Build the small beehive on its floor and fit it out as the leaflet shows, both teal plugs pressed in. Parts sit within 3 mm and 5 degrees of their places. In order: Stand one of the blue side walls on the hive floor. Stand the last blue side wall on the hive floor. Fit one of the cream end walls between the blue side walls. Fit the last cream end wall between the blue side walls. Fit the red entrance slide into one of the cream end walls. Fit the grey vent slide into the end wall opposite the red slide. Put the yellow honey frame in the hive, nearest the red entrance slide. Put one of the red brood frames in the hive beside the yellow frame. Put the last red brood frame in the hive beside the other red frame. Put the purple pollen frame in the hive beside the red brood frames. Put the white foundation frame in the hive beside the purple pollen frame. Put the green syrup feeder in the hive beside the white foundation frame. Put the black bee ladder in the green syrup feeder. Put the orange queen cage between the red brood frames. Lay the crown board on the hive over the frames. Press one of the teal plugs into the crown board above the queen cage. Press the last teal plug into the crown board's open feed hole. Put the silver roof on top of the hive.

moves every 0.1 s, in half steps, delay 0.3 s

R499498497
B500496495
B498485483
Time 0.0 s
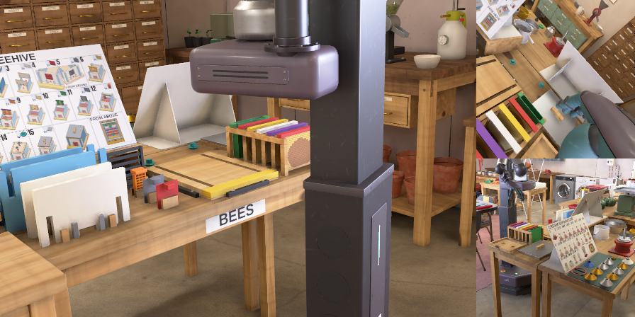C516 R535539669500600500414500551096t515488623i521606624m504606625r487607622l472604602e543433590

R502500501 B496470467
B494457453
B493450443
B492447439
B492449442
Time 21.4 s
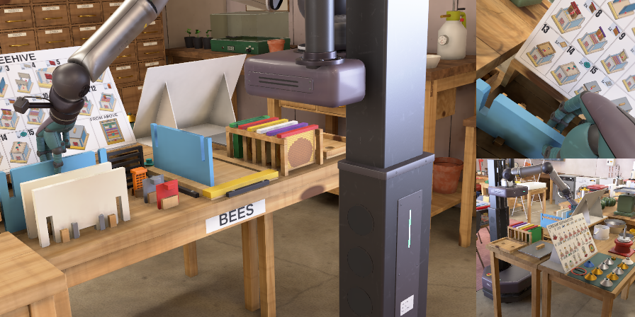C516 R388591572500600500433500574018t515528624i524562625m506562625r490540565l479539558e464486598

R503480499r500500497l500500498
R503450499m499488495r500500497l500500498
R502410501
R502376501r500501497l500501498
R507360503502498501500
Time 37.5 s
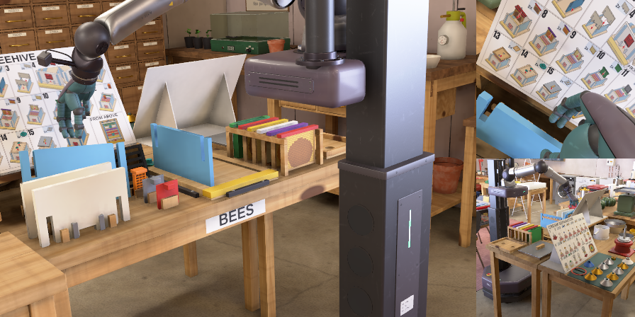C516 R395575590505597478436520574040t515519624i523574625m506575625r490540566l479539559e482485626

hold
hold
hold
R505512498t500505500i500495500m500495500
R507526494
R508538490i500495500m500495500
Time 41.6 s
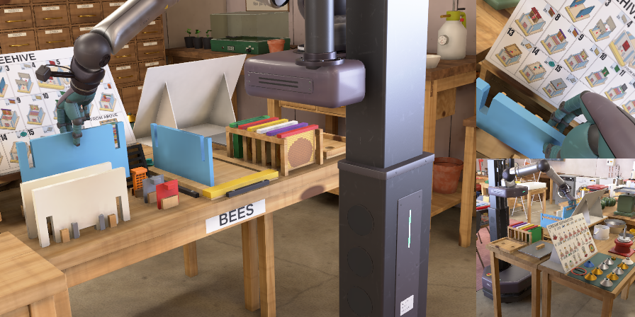C516 R398577582499600498435501576017t515530624i523562625m506562625r490543556l478542551e475479614

Re492438424
R502492501e493444423
R502468501e504440431
R504436501e520438456
R512402509500496500500
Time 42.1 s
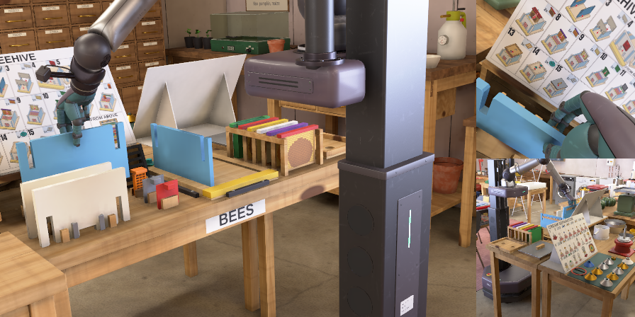C516 R398578581499600498435501576017t515530624i523562625m506562625r490543556l478542551e473465599

R523382517502488501500
R544396536503476499500
R565424550505464498500
R581456562508456496500
R589472565511452498500
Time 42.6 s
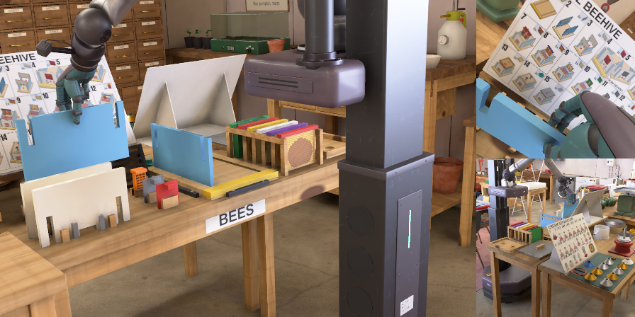C516 R401560584499600499431500572017t515530624i523562625m506562625r490543556l478542551e483450596

R591480566513452499500
R593482566515452499500
R592482568513450499500
R592482568513450500500
R594482569511450500500
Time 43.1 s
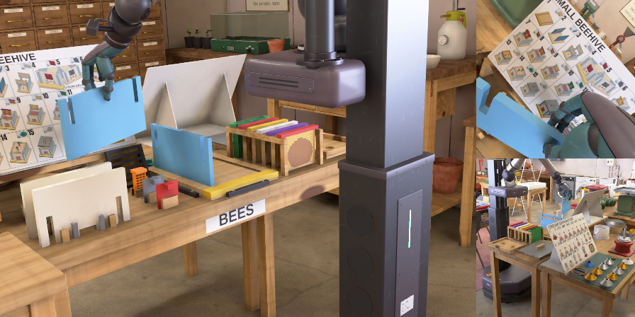C516 R418554598499600507411496546017t515530624i523562625m506562625r490543556l478542551e501437602

R595484567507450498500
R594484569505452498500
R594484569501452496500
R591482570498452493500
R591482572497450490500
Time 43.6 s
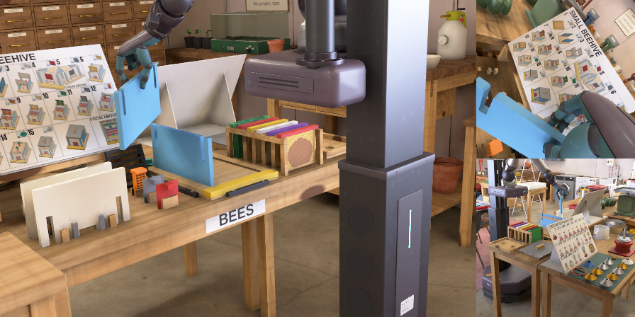C516 R436550612496599513401495511017t515530624i523562625m506562625r490543556l478542551e521431608

R589482571495452485500e553492501
R589486571494452483500e533494497
R589492571494452481500
R589500571493452478500
R589516571496454477500
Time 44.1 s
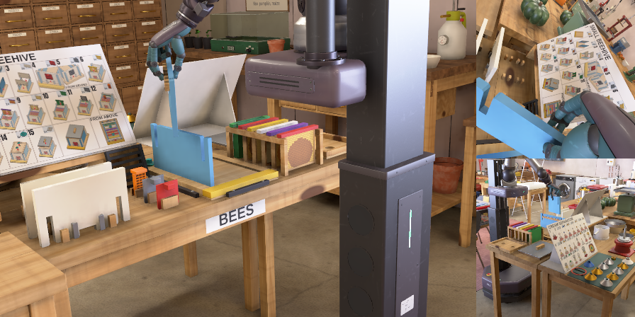C516 R454547627499599510403502477017t515530624i523562625m506562625r490543556l478542551e537430612

R587534571496454475500
R579558563498458478500
R570580554499462480500
R554598539500470487500
R539610527501478492500
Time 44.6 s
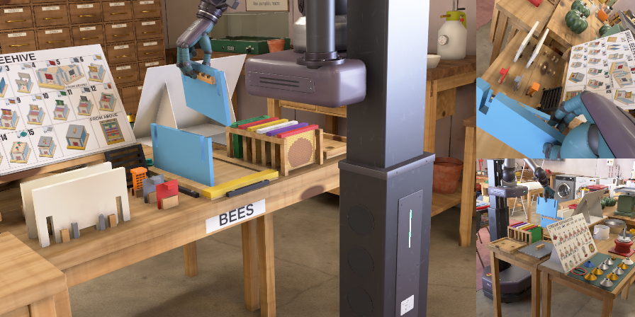C516 R472552642512599509417514446017t515530624i523562625m506562625r490543556l478542551e538434619

R523614517502488494500
R514614507501494496500
R506598502
R503578499
R501548498
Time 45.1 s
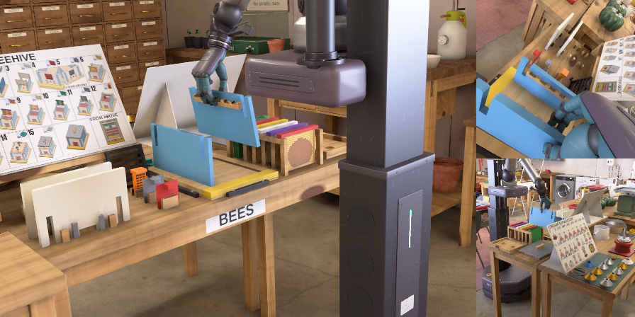C516 R480574648517598511427520434017t515530624i523562625m506562625r490543556l478542551e534449634

hold
hold
hold
hold
hold
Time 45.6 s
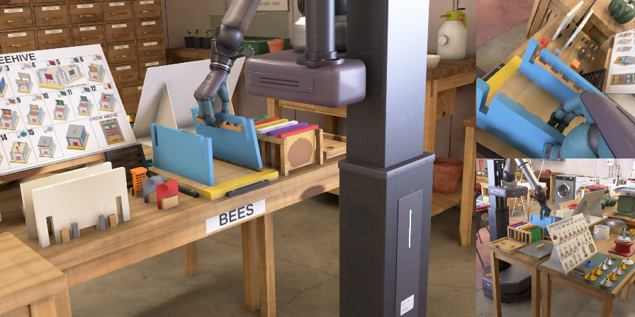C516 R480585648517598511428520434017t515530624i523562625m506562625r490543556l478542551e532456639

hold
Rt502526490
R501498498
hold
hold
R501504496
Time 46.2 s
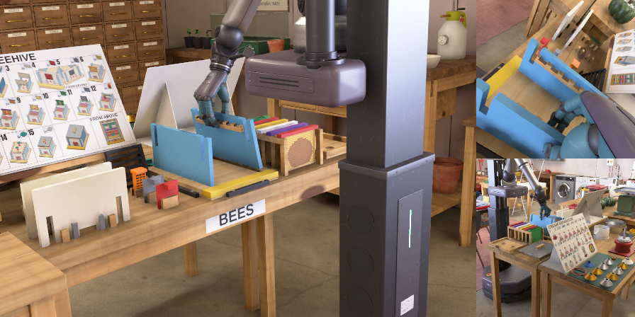C516 R480585648517598511428520434017t515530624i523562625m506562625r490543556l478542551e532456639

R500510494503500499500
R497512490
R492508488
R493504491499500502500
R498502495496500505500e505510508
R509502505489500511500e532520518
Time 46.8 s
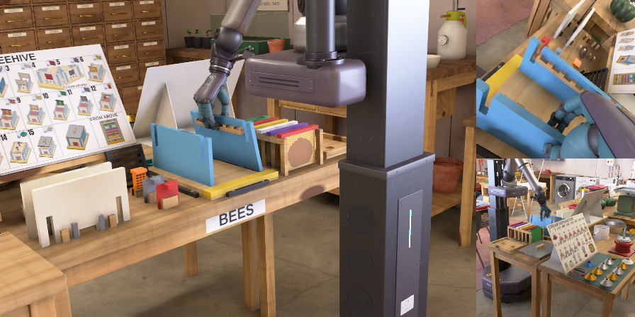C516 R479587647518598512428521434017t515530624i523562625m506562625r490543556l478542551e531457639

R518500515485500518500e556532527
R527502521482500521500e570540530
R528502521483500522500
R523506517486500516500
R519510513489500511500
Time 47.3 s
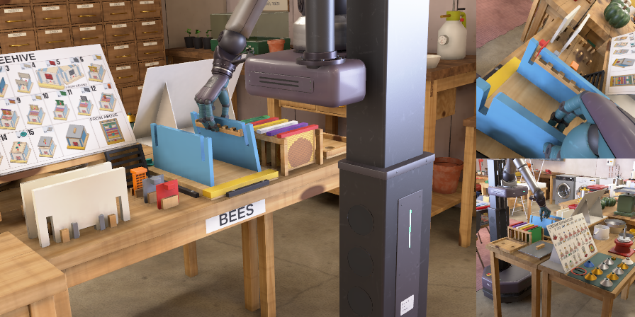C516 R481588648510599505426511433017t515530624i523562625m506562625r490543556l478542551e538461643

R511508506493500506500
hold
R502500501499500502500
hold
hold
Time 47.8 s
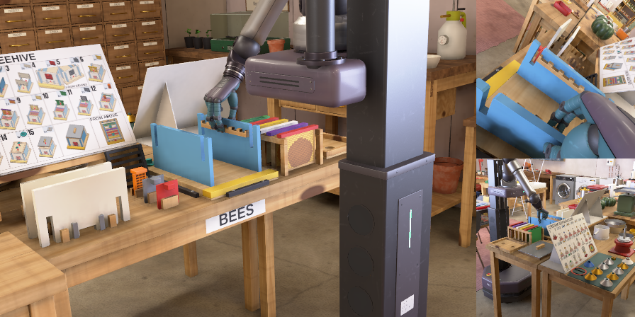C516 R484590651502600498426500433017t515530624i523562625m506562625r490543556l478542551e545467647

hold
Rt501514496i499493498m500494498
R501496498t501500500i500499500m500499500
Rt500498500i500502500m500502500
R501496496t500496500i500504500m500504500
Rt500494500i500508500m500509500r500499502l500499501
R503492499i500507500r500497503l501497503
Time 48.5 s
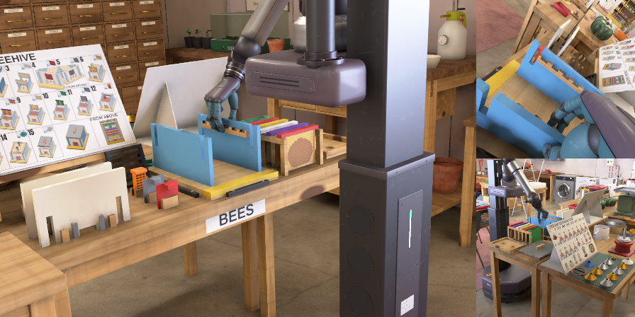C516 R484590651501600498426499433021t515527624i524563625m506563625r490543556l478542551e546467647

R503468499t500498500m500504500r500499505l500499504
R498438495500498500500r500499504l500499503
R481420471500488500500l501499505
R461422443500476500500r500500502
R442448414500464500500r500500502l501500504
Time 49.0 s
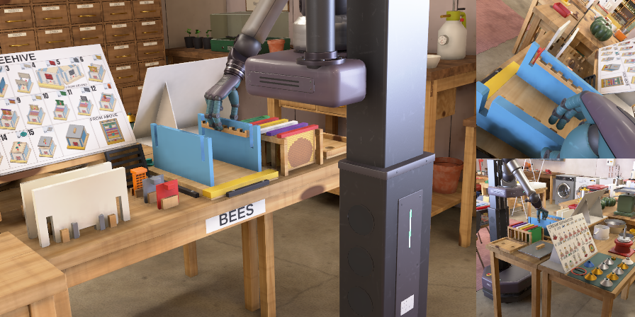C516 R484585651501600498426499433034t515522624i523571625m506571625r490541561l478540555e546464645

R430476395500456500500r500500502l500500502
R423496386502452501500r500500502
R422506382502452501500r500500502
R421508381499450502500
R422508382499450502500
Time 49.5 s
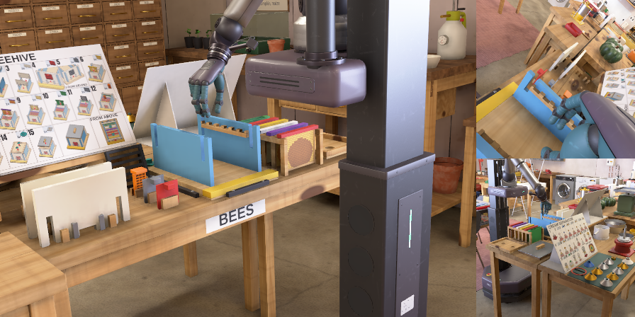C516 R472576635502600498444500417034t515522624i523571625m506571625r490541564l479539560e537457640

R421506381499450502500r500500501e393518477
R421506381500450500500
R421508381500450500500
R422508382500450500500
R422508383501452503500
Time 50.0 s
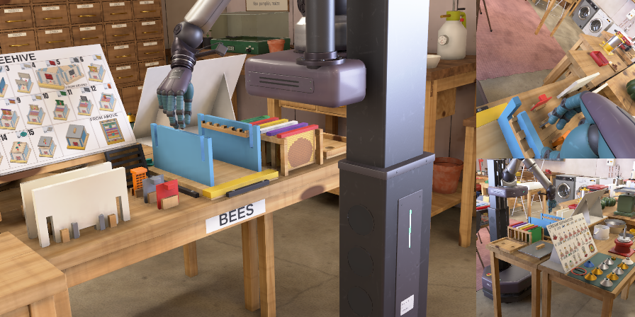C516 R456577610502600499477499403034t515522624i523571625m506571625r490541566l479539560e516460637

R422506382501452503500
R421506381499452502500
R422506382499450502500
R422508383499450502500
R422506383499450502500
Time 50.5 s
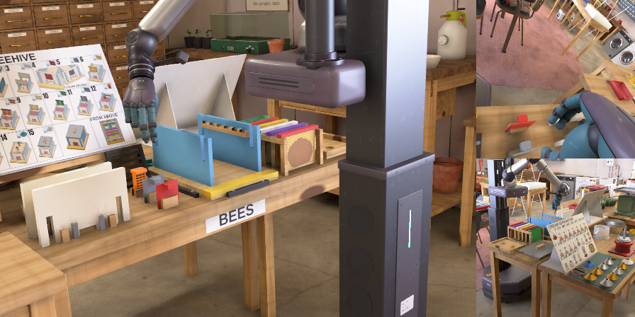C516 R439579586501600500512500401034t515522624i523571625m506571625r490541566l479539560e493467627

R422508383499450502500
R424508384499450502500
R426508385499452502500
R431508393499456502500
R448518417502466501500
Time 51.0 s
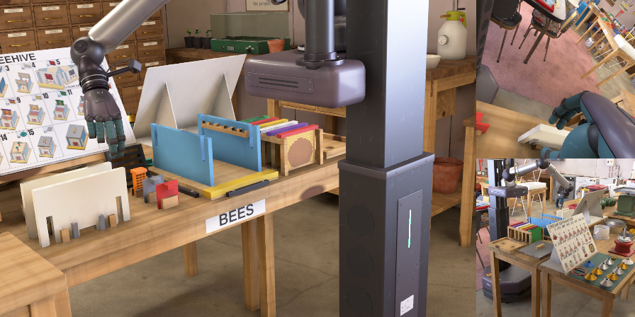C516 R422581562501600500547499412034t515522624i523571625m506571625r490541566l479539560e472479610

R466528447502478501500
R486524474
R495514490499494502500
R501504496499498502500
hold
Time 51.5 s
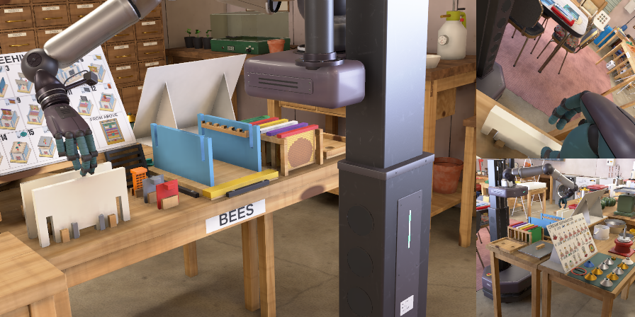C516 R411585546501600500566500425034t515522624i523571625m506571625r490541566l479539560e462491592

R503498499
hold
hold
hold
R504496501
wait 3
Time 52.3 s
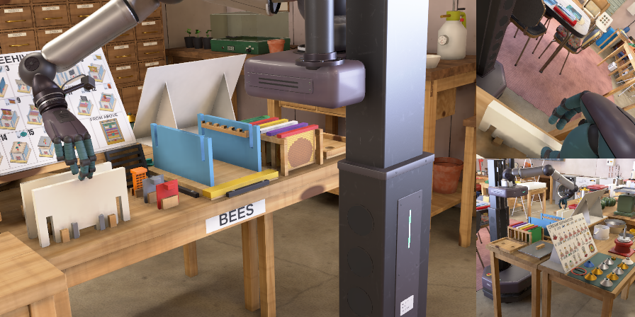C516 R411586546500600500566500425034t515522624i523571625m506571625r490541566l479539560e461492592

R502508501t500504500i500495500m500495500
R502520501
R503528499i500495500m501495500
R503530499t499503500i500495500m501495500
R503530499i500495500m500495500
R502526501t500503500i500495500m500495500
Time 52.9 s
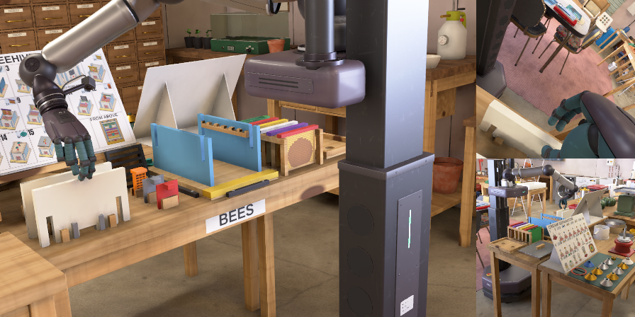C516 R411588546500600500566500425026t516526624i523567625m506567625r490541566l479539560e461493592

R504518501t500503500i500495500m500495500
Rt500504500i500495500m500495500
Rt500504500i500495500m500494500
Rt500504501i500494500m500494500
Rt500499501i500494500m500499500
